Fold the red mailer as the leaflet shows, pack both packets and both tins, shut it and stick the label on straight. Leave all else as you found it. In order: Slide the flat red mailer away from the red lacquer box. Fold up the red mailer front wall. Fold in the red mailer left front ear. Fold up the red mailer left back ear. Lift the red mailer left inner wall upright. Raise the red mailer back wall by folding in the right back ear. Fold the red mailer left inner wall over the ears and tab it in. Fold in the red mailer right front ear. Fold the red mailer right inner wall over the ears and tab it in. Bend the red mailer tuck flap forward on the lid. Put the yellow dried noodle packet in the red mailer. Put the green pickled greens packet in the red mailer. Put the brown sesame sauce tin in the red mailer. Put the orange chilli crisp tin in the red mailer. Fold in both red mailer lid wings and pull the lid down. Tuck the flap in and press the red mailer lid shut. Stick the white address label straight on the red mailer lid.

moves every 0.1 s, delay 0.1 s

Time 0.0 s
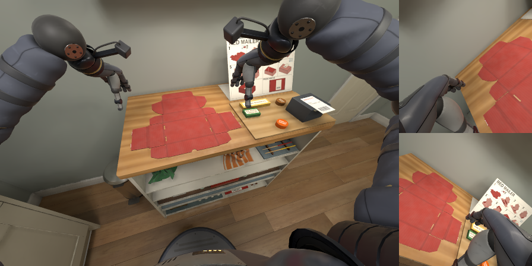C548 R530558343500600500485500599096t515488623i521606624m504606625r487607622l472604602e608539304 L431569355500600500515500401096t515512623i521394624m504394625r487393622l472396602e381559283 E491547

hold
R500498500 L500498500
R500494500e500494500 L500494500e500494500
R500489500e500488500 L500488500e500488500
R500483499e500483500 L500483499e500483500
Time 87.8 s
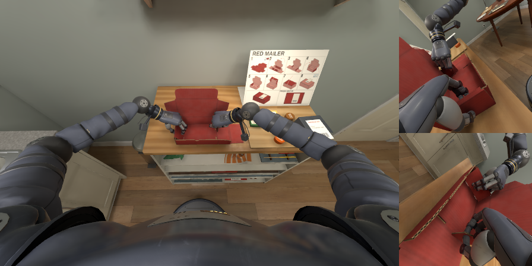C557 R523650356500593537400500500000t517541606i519556607m506545563r490543556l478542551e605598288 L472649347516599496401516499023t516473624i523435625m506435624r490458552l478459551e392592292 E500557

L496512498496500510500t503464484i498516494m499516493
L496511498496500510500t503463483i498516494
L494510498496499511500i498516494m500517493l500500499
R499504502t504521484i505479482 L493509499497499510500t504462481i498516494
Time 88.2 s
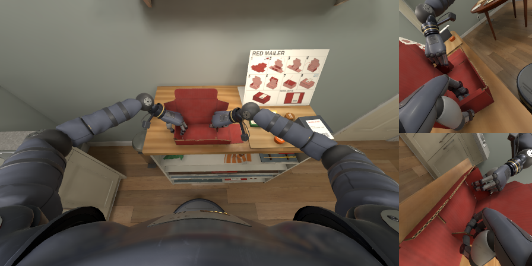C557 R523650355500593537400500500000t517541606i519556607m506545563r490543556l478542551e605598288 L471649346503600494400503500019t516471624i523437624m506436623r490457555l478459553e393588295 E500557

L492509499498500510500
L492508498498500510500t504460480i497517494m499519493r499500500
L492508498498500510500
L493508498498500509500t505459478i497518493m498520492l500499499
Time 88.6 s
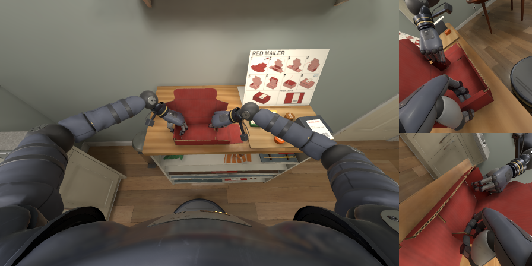C557 R522650355500593537400500500000t517541606i519556607m506545563r490543556l478542551e604598288 L470649346493599493400493499019t516470624i524437624m507435623r490458557l478459552e394586298 E500557

L494509499499500508500
R502503502 L494509499499500507500
hold
hold
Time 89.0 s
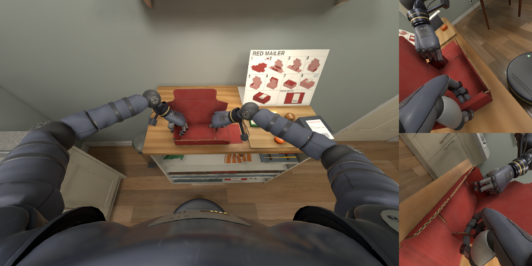C557 R522650355500593537400500499000t517541606i519556607m506545563r490543556l478542551e604598288 L470649345487599492401487499019t514471624i522438624m505435623r490458557l478458551e396585300 E500557

L492506500500500500500t505467486i499513496m500515495r500499499
L492504500502500497500t501488497i500504499m500505499r500499500
Ri505479483 L493502499503500495500t500501500i500499500m500499500r500501500
L494500499503500494500t500502500i500499500m500499500r500501500
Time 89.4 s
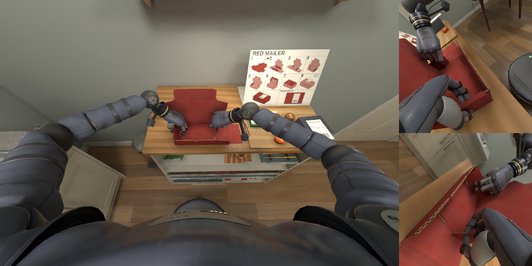C557 R522650355500593537400500499000t517541606i519556607m506545563r490543556l478542551e605598287 L470649345491599494400491500020t515471624i522437624m505435624r490457556l478458551e394585298 E500557

L496499499501500493500m500500499
L497499500499500492500t500502500
Rt505522483i505479484 L498498501499500491500
L499498501499500490500i500504499
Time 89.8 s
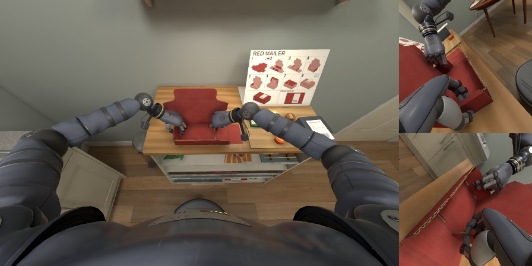C557 R523650355500593537400500499000t517542606i519556607m506545563r490543556l478542551e605598287 L470648345503600496400503500024t514472624i522433625m505433623r490458556l478458551e391587293 E500557

R502504501 L498497500498500487500
L496497501498500484500t501498500i501498501m501497502r500502510l501503509
L496498501498500483500t502489498i500501500m501501501r500502508l501503507
L497499501498500484500t502481495i500506499m501505499r500500503l501501503e500510492
